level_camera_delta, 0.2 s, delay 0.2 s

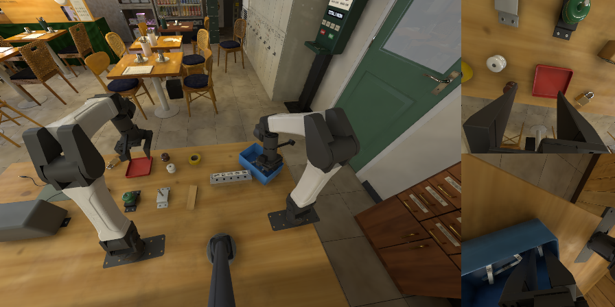R 207 603 406, 8 95 -31, 63 -29 -72, 16. L -396 526 408, -3 100 2, -99 -3 -13, 75. Camera 641, 0 77 64, 100 0 0

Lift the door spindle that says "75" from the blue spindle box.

R500503499500500500500
